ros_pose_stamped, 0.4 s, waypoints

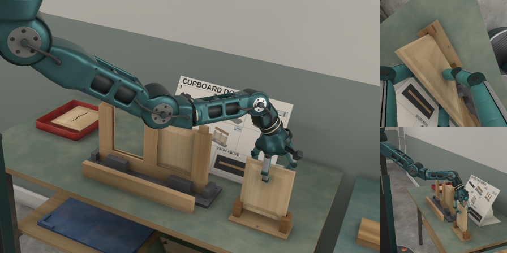R 615 313 170, 1 -1 -100, -97 -26 -1, 46, tips 0 -44 153, 5 3 150, -38 22 152. Base. Camera 566 -855 905, -14 88 -46, 98 19 7
pose: {position: {x: 0.6153, y: 0.3127, z: 0.1697}, orientation: {x: -0.794, y: 0.608, z: -0.005, w: 0.000}}
gripper: {position: 0.0462}
thumb: {thumb_x: 0.0000, thumb_y: -0.0445, thumb_z: 0.1534}
index: {index_x: 0.0053, index_y: 0.0031, index_z: 0.1497}
middle: {middle_x: -0.0378, middle_y: 0.0218, middle_z: 0.1524}
base: {forward: 0.0000, left: 0.0000, turn_left: 0.000}

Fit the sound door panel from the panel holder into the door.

pose: {position: {x: 0.6149, y: 0.3122, z: 0.2152}, orientation: {x: -0.794, y: 0.608, z: -0.005, w: 0.001}}
gripper: {position: 0.0309}
thumb: {thumb_x: 0.0000, thumb_y: -0.0395, thumb_z: 0.1522}
index: {index_x: -0.0059, index_y: -0.0029, index_z: 0.1425}
middle: {middle_x: -0.0329, middle_y: 0.0189, middle_z: 0.1514}
